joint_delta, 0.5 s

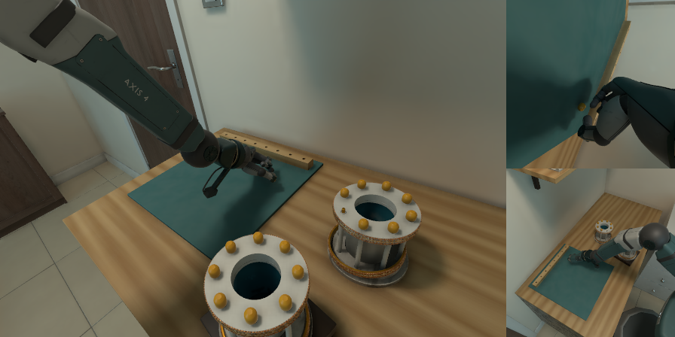R joints -7 53 97 -24 -73, 738 58 31, 61 -50 -61, 53 83 -16, 10, tips 18 29 106, 18 65 108, 7 43 74. Torso joints 619. Base. Camera 403 -362 425, 44 70 -57, 79 -61 -13

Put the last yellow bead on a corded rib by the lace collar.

R507492455636627499t500500500i500499500m500500500 B500500500
